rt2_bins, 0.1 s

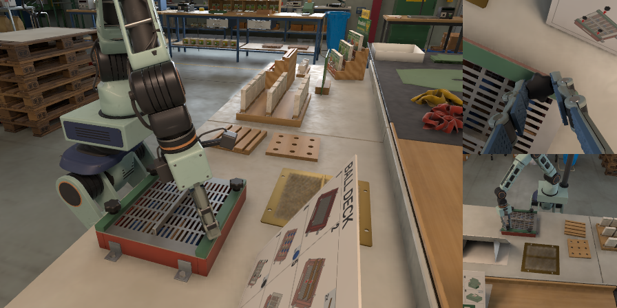R 430 -316 94, 19 15 -97, 63 -78 1, 31. Base. Camera 629 -768 500, -28 84 -46, 95 32 0

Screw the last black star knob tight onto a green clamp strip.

0 128 128 128 128 128 95 255 128 128 128
